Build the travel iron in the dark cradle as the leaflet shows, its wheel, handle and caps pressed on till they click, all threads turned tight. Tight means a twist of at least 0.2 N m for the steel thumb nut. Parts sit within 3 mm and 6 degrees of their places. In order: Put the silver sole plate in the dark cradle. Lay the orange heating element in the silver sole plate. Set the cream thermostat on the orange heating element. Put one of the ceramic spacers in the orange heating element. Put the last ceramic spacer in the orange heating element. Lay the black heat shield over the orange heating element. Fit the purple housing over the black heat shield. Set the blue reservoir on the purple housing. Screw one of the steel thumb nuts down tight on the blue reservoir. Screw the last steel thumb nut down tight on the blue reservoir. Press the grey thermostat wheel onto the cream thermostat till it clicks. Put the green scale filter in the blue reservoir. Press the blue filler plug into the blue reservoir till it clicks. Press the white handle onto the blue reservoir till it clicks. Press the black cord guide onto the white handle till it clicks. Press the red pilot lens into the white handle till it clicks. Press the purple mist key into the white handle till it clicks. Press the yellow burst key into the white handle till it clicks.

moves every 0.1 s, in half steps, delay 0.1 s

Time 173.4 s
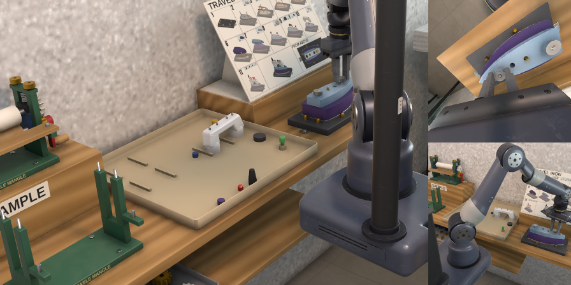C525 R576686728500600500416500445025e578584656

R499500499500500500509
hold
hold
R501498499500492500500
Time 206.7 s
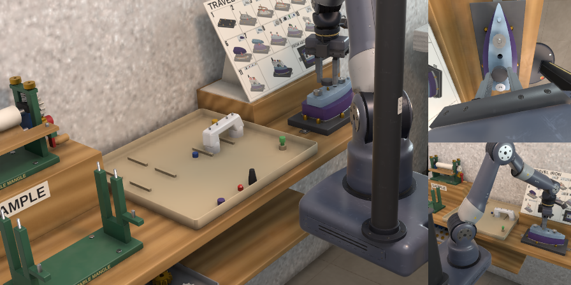C525 R565682717500600500589500454034e574578646

hold
hold
hold
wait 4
R500508500
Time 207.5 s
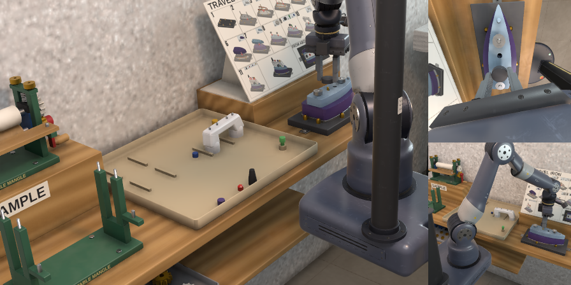C525 R565681717500600500589500454034e574578646

R500516500
R500520500
R500518497
R500516497
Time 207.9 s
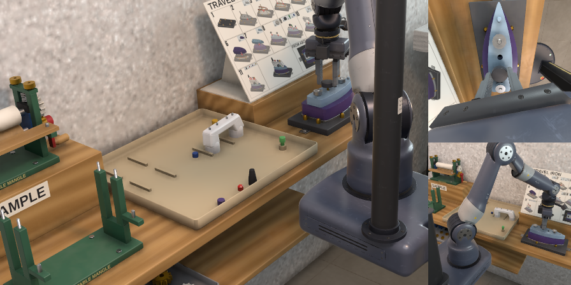C525 R565685717500600500589500454034e574578647

R500514500
hold
R500502500
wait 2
R501502499500500500513
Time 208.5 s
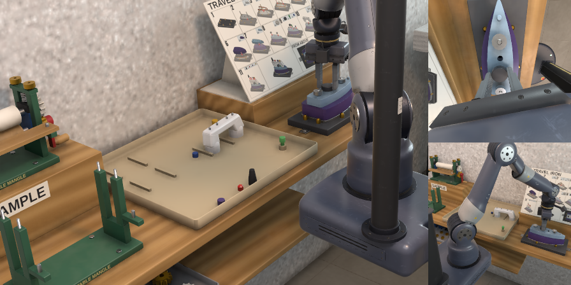C525 R564687717500600500589500454034e574579649

hold
hold
hold
R499496499
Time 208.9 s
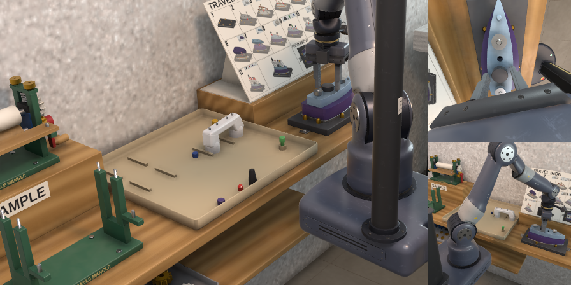C525 R565687717500600500589500454047e574579649

R500488500
R501482499
R501482499
R500486500
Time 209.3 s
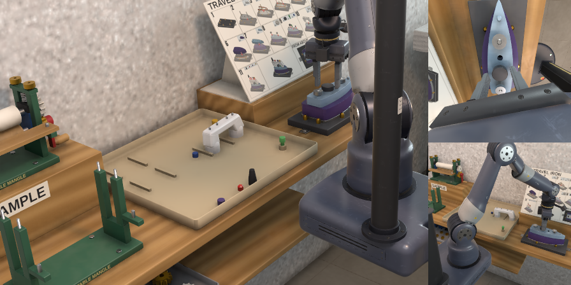C525 R565685717500600500589500454047e574579648

hold
hold
R500500497500500500460
R500500497500500500460
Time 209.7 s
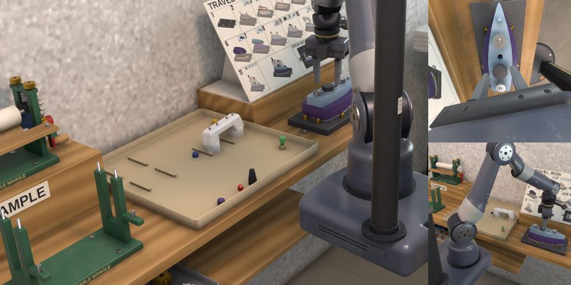C525 R565684717500600500589500454047e574578647

R501500499500500500460
R501500499500500500462
hold
R500498500
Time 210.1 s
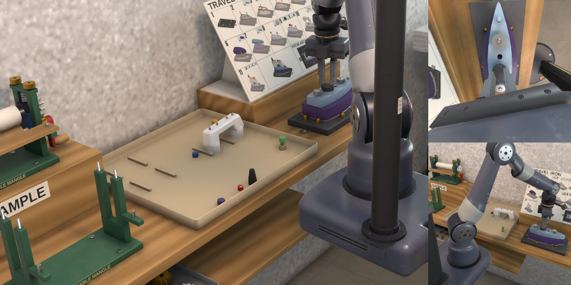C525 R565684717500600500589500454016e574578647

hold
hold
hold
R501504499
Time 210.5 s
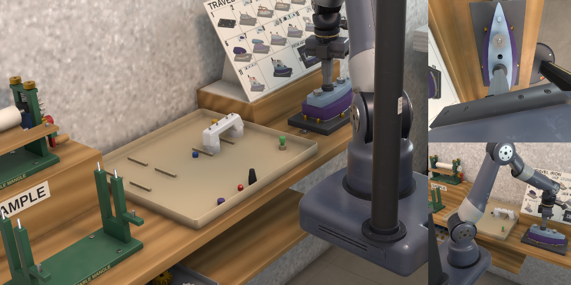C525 R565684717500600500589500454000e574578647

R501508499
R501508499
R500506500
hold
hold
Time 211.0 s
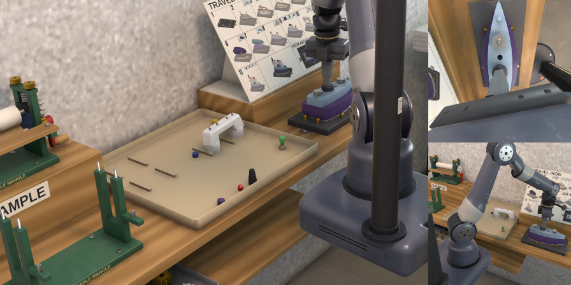C525 R565685717500600500589500454000e574579648

R500512497
R500516497
R500522497
R500526497
R500530497
R500534497
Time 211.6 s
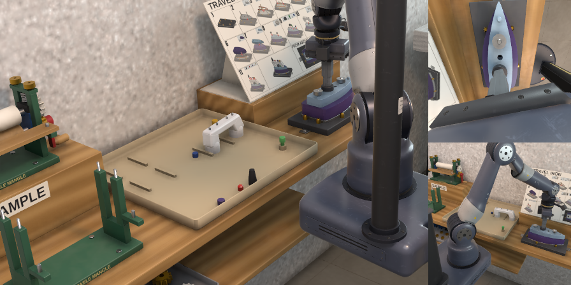C525 R565685717500600501589501454000e574578648

hold
hold
R500524500
R500512497
R500502497
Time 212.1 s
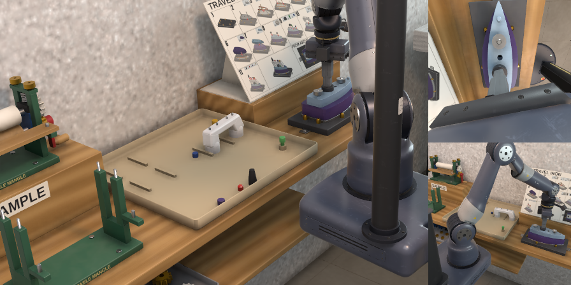C525 R565685717500600501589500454000e574579648

R499494499
R500492500
hold
hold
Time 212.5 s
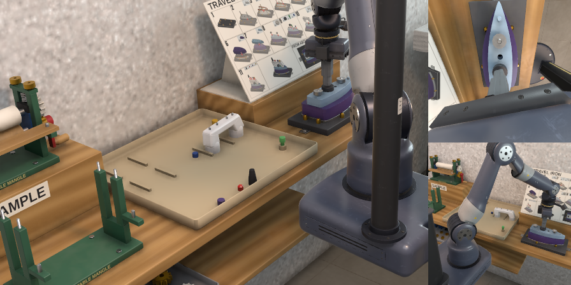C525 R564684717500600500589500454000e574579647

hold
R500482497
R494468492500500500530
R481468473
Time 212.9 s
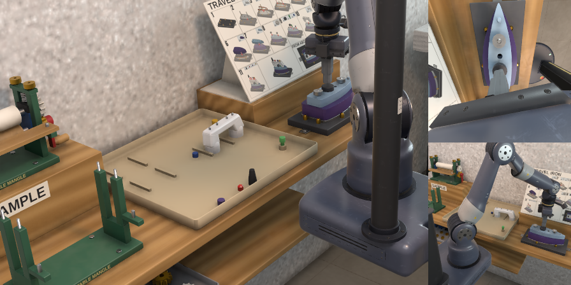C525 R564682717500600500589500454000e574578646

R464478451
R450500431
R438520417
R434530410
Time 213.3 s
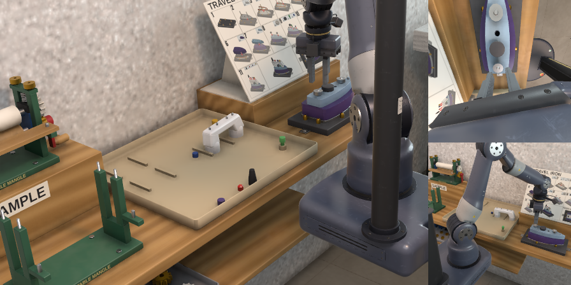C525 R556679705500600500589500454030e572574638

R435530412
R435528412
R434528410
R437528413
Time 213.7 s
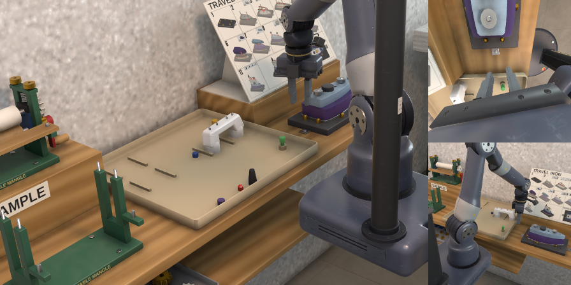C525 R541686685500600500589500453030e568571629

R441526420
R455520440
R473512462
R487506482
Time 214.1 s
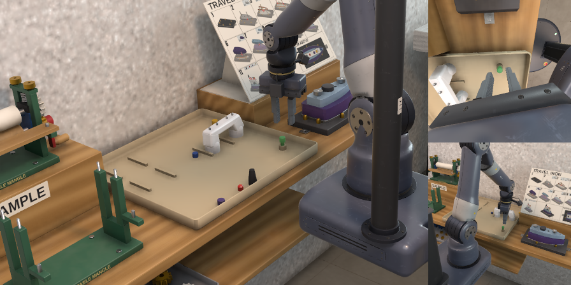C525 R530691670500600500589500453030e565571624

hold
R500500500
hold
hold
R500514500
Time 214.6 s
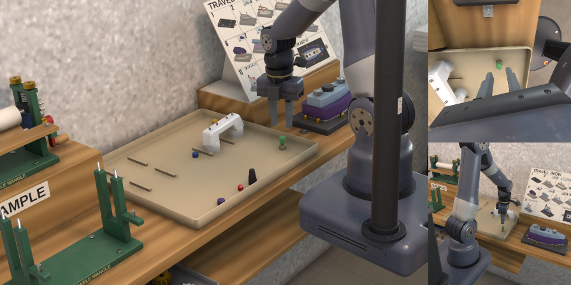C525 R529691669500600500589500453030e564571624

R500530500
R501534501
R501530501
R500526500
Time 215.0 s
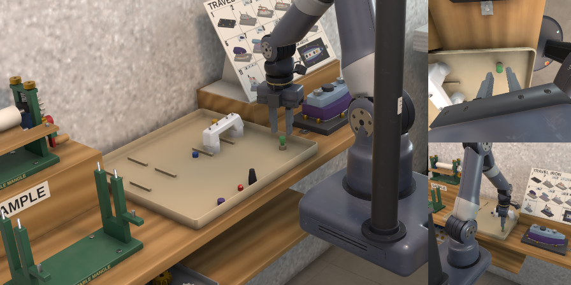C525 R529697669500600499589500453030e561572627

R501524499
R501514501
hold
R500500500
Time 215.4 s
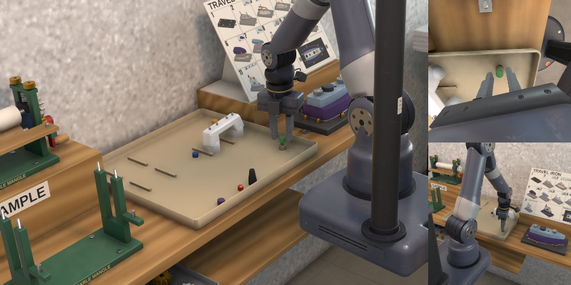C525 R529702669500600500589500453030e559574631

R501500499501500501480
hold
hold
hold
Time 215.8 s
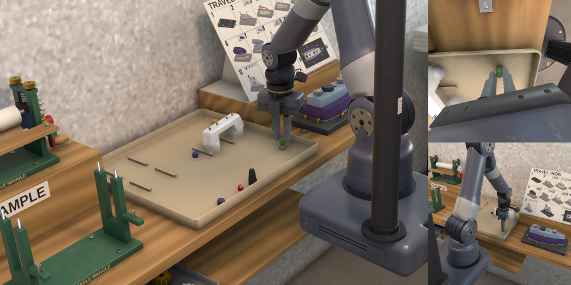C525 R529702669500600500589501453015e559574631

hold
hold
R500482500500500500496
R501464501500500500505
R504444501
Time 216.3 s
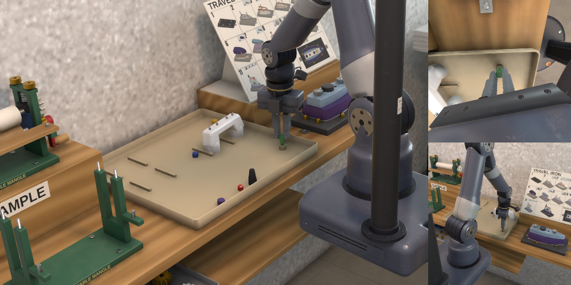C525 R529699669500600500588500453014e559573630

R510436504
R517450508
R524472515
R534484522
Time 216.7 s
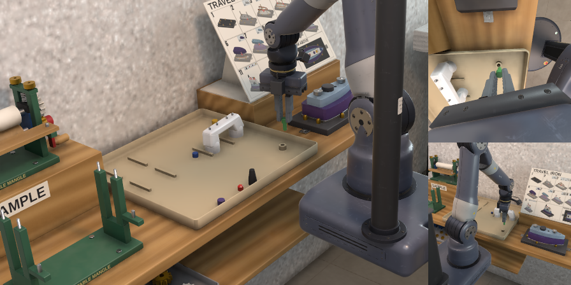C525 R531688670499600500589501454014e566570622

R540486525
R537488525
R534490522
R539490526
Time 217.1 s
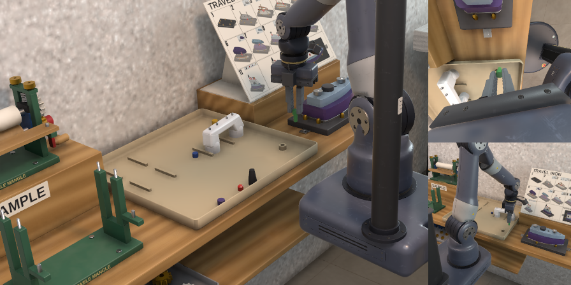C525 R539685675499600500588501453014e569569621

R543486533
R536488529
R530490526
R537488539
